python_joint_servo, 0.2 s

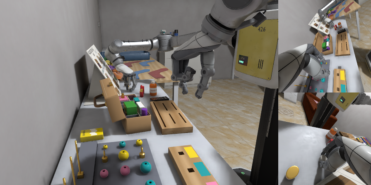R joints 57 61 -50 77 115 -104 -105, 598 -390 20, -1 -1 -100, -70 71 0, 17, tips 16 34 133, 25 68 135, 7 67 135, -11 44 68. L joints 114 97 -109 132 115 -41 -14, 504 287 204, 0 0 -100, -50 87 0, 13, tips 15 -30 134, 16 -71 136, 7 -47 79, -11 -43 71. Torso joints 627. Base. Camera 698 730 354, -13 -94 -31, -99 15 -3
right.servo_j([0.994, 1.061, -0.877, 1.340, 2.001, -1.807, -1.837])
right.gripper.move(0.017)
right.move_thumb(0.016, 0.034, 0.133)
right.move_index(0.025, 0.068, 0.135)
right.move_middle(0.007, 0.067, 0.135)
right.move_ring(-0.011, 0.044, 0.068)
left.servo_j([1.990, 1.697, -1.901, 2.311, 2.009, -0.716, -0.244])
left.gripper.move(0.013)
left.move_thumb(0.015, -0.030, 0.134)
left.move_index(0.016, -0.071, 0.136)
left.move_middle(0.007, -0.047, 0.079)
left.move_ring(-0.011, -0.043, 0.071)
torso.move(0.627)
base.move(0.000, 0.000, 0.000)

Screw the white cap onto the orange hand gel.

right.servo_j([1.000, 1.066, -0.873, 1.344, 2.007, -1.814, -1.829])
right.gripper.move(0.002)
right.move_thumb(0.018, 0.058, 0.124)
right.move_index(0.023, 0.056, 0.131)
right.move_middle(0.007, 0.055, 0.130)
right.move_ring(-0.011, 0.044, 0.066)
left.move_index(0.016, -0.072, 0.135)
left.move_middle(0.007, -0.047, 0.080)
